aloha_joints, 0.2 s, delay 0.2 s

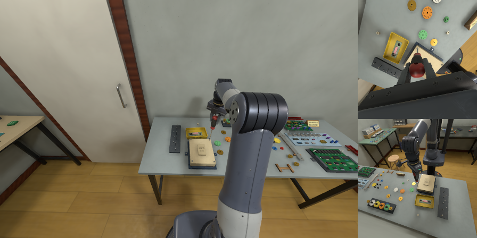R joints 6 36 62 0 81 34, 580 -54 1032, 1 0 -100, -65 -76 0, 32. Torso joints 469. Base. Camera 27 155 1505, 77 1 -64, 2 -100 0
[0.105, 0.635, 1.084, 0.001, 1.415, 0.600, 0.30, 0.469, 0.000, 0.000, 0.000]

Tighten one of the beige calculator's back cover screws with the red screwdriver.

[0.099, 0.636, 1.081, 0.000, 1.416, -0.328, 0.21, 0.469, 0.000, 0.000, 0.000]
